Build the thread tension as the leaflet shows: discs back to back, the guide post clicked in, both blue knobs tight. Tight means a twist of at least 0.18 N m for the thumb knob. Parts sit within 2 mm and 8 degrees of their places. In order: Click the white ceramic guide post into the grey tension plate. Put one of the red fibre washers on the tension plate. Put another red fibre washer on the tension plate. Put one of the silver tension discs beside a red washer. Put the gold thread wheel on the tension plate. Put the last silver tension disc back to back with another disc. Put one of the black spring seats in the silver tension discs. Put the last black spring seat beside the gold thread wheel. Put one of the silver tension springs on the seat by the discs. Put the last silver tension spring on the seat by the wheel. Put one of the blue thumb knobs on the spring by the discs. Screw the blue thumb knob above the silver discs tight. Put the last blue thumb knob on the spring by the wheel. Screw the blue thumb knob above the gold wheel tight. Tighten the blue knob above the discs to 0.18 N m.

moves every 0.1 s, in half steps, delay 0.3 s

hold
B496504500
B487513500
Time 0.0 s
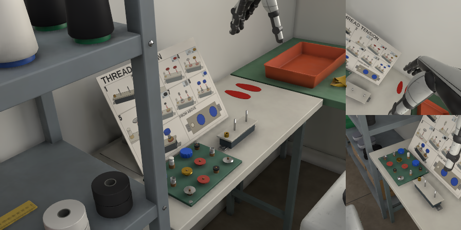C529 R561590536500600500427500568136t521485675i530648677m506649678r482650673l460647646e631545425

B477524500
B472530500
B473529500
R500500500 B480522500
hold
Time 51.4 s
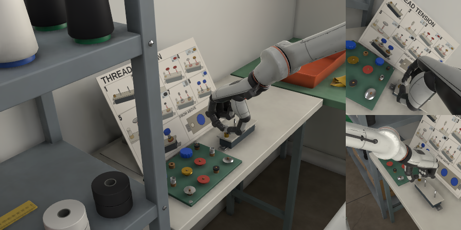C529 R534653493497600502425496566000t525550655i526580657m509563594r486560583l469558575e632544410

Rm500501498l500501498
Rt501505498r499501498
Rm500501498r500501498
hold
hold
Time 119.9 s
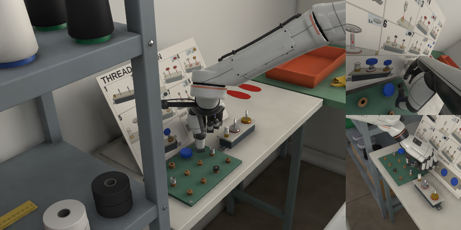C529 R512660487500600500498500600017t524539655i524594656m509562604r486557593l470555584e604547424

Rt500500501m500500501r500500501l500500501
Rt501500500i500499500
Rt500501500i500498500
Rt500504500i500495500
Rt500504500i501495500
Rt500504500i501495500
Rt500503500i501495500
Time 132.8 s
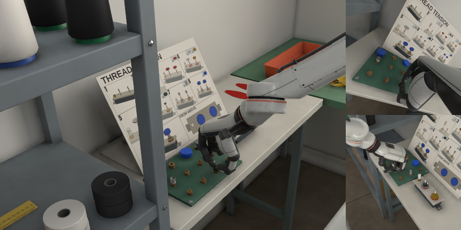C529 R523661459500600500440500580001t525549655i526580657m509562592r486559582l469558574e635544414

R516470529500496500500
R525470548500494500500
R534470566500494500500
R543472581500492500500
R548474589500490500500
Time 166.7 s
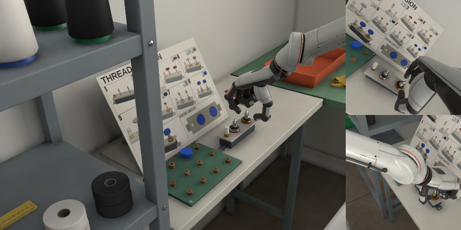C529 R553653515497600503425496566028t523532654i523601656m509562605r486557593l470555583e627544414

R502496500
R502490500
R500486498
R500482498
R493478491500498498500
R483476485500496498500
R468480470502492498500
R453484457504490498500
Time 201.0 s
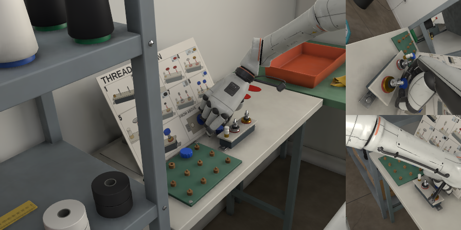C529 R527665515468591524440500420019t524538654i524594656m509562604r486557593l470556584e608553450

Rm500500496r500501496l500501497
Rm500500496r500501496l500501497
hold
Rm500501497r499501497l500501497
R502492496
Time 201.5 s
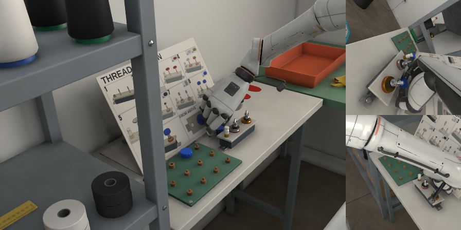C529 R527665515468591524440500420017t524539654i524593656m509561596r486557585l470558577e608553450

R504488496
R508482495m500501499r500502499
R508480495
R506474494500508500500
R502474496500518500500
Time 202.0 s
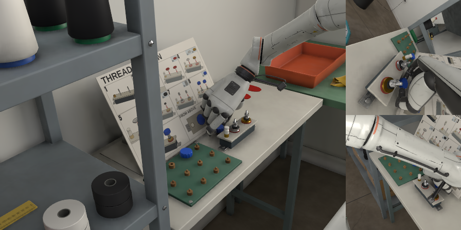C529 R528664515467591524440500420017t524539654i524593656m509562591r486558581l469559574e608552449

R502476494500528500500t501504499i501496499
R503478492500534500500t501505499i501495499m500500499r499501499
R503478492500536500500t501506499l500500499
R505478492500536500500t501507498i501494498m500501499
R507478490502536502500t501507498i501493497r500501499
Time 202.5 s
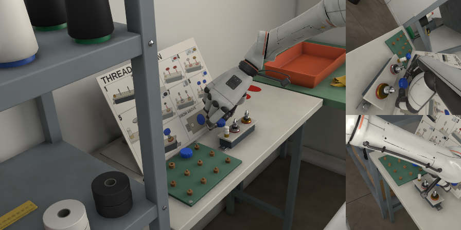C529 R529658514471592528430500428018t524539654i524593656m509563591r486560581l469559573e612549443

R507480490502538502500t501508498i501492497
R507480490500538500500
R507482490500536500500t501509497i501491497
R509482489502536500500
R509482489502536500500
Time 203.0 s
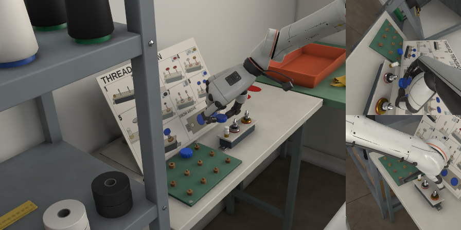C529 R530652512483592536410500457017t524540654i524593656m509564589r485561580l468559572e618545429

R509482489502536500500
R511484489502536500500
R511486489502534500500
R509488491500530500500
R507490490500528500500
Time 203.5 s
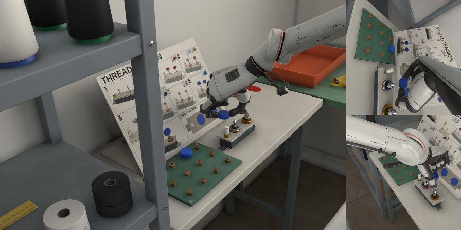C529 R533648510496592539400500491017t525540654i524592656m509564589r486561580l468559572e625544418

R507490490502528500500
R507490490502526500500
R507492492500526500500
R509492493500526500500
R509492493500526500500
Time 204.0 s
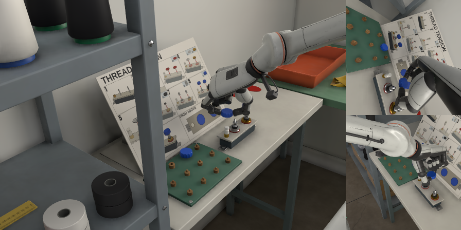C529 R536645507508592539402500520017t525540654i524592656m509564589r486561580l468559572e630544411

R511492493500530498500
R511492491500534498500
R513490491500536500500
R513492491500536500500
R511500491500526498500
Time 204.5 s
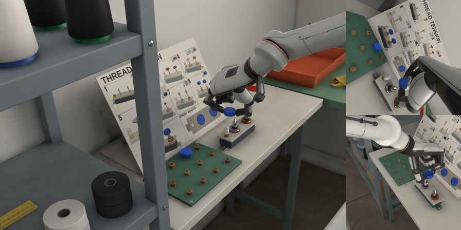C529 R538644505516592536409500542017t525540654i524592656m509564589r486561580l468559572e633544410

R509510493500512498500
R506512496
R504506498t501507498i501493498
Rt500504499i500496499m500500499
Rm500499500
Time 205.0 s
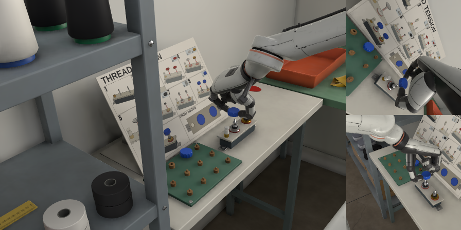C529 R542643502525592530425500566017t525540654i524592656m509564589r486561580l468559572e633544411

hold
R502502500m500500501l501500501
R504504502r500500501
R504506502
R502506500
R502504500
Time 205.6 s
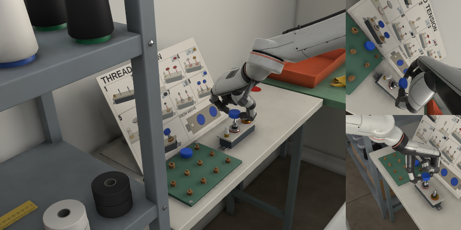C529 R542644502526592530425500566017t524539655i524593656m509563589r486561580l468559572e633544411

R502504500
R502506500
R500510500
R500510500
R500508500
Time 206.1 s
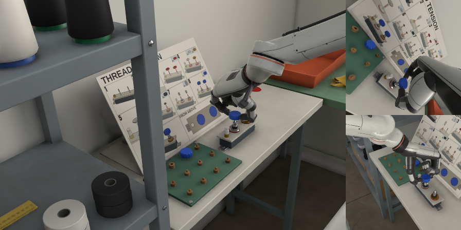C529 R543646502526592530425500566018t524539655i524593656m509564590r486561581l469559573e633544411

R502498500
R502498500t501506498i501495498r500500499
Rl500500499
Rt501505499m500500499
hold
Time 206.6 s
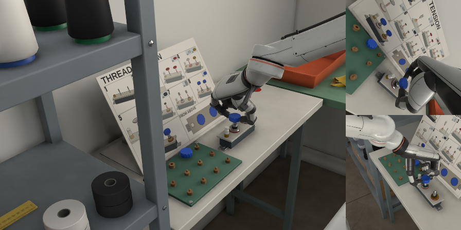C529 R543647502526592530425500566018t524539654i524593656m509564590r486561581l469559573e632544412

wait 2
Rt500502499i500498499
Rt500499500i500501500
hold
Rt500498500i500502500
Rt500498500i500502500
Rt499496500i499504500
Rt499495500i499505500m500499507r500499502l501498505
Rt499497500m500499508r500497509l501498504
Rm500499508r500498506l501498508
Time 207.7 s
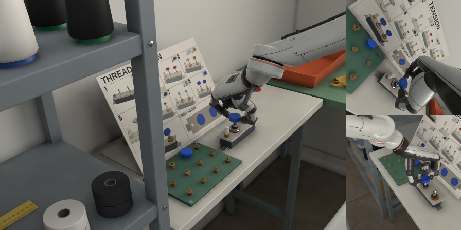C529 R543648502526592530425500566022t524537654i524596656m509564589r486561580l468559572e632544412

Rm500500508l501499506
R502498500491500507500m500499508r500500503
R502498500481500517500l500500502
R502496502475500520500r500500503l500500503
R502496502477500521500m500500501r500500503
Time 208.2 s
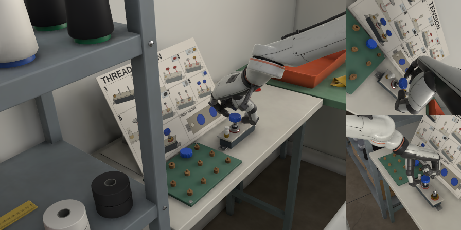C529 R543648502525592529425500566027t523533654i523600657m509562601r486558587l469556581e632544412

R502498502476502523500r500500503l501500502
R504498502476502523500l501499501
R504498504479500519500r500499502
R502498502487500511500
hold
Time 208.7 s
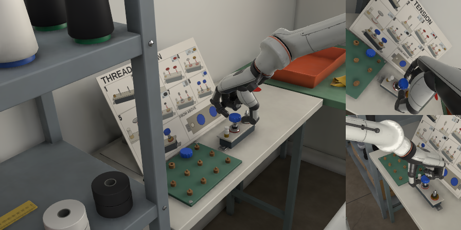C529 R542648501509599510425501566026t523533654i523600656m509562605r486558592l469556584e633544409

hold
R502500496
R504500472
R507498454
R508498476
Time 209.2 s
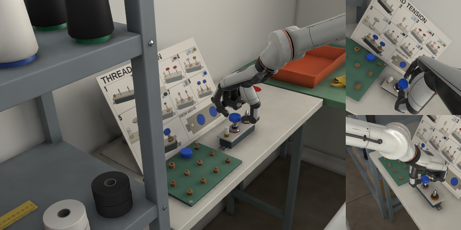C529 R542647501500600500425500566027t523533654i523600656m509562605r486557594l470555585e631544410

R507500511
R512502525i501493498
R523502524i501493498
R531500518
R527500514i500493498
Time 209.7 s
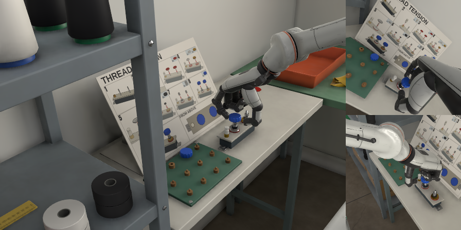C529 R543647498500600500425500566028t523533654i523604657m509562605r486557594l470555585e634545407

R494500528i501492498
R457500541i501493498
R460500523i500499500
R485500487i499503501
R488498473t502502500i499504501
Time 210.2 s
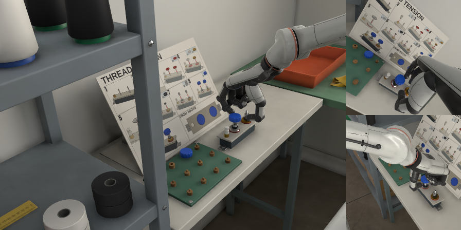C529 R544647504500600500425500566025t523533654i524597655m509562605r486557594l470555585e631544409

R480498475t504502500
R471498482t504503500
R473500486t504504499
R508500472t502505499
R545500459t501505499
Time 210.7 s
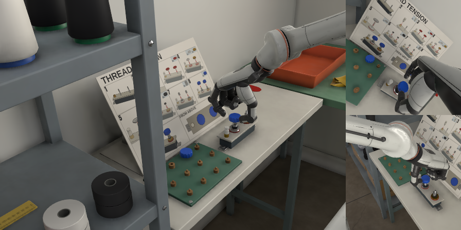C529 R539647502500600500425500566029t521530655i523600656m509562605r486557594l470555585e630544412

R541498479t499501500
R519500513t498499500
R516502529i500496499
R524500528i500495499
R531500518
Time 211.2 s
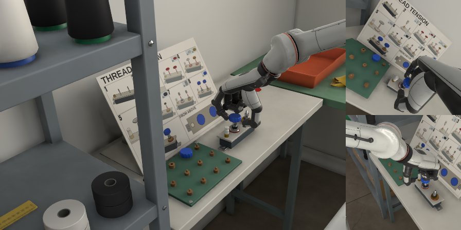C529 R542647496500600501424499566027t525534655i523604657m509562605r486557594l470555585e635545406

R527502514i501494499
R492502528i501493499
R457500543
R462500522i500499500
R485500487i500502500
